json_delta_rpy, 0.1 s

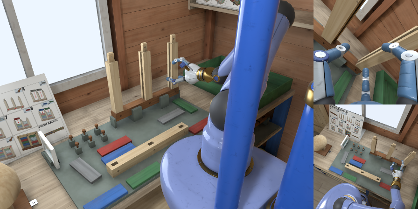R 567 -263 991, 96 13 -25, 19 -94 27, 78, tips 0 -47 147, 41 24 146, -41 24 146. Base. Camera -272 500 1519, 67 -52 -53, -63 -78 -3

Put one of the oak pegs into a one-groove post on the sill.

{"arm": {"position": {"x": -6.5, "y": 12.3, "z": -5.4}, "rotation": {"roll": -2.0, "pitch": 2.4, "yaw": 1.9}}}
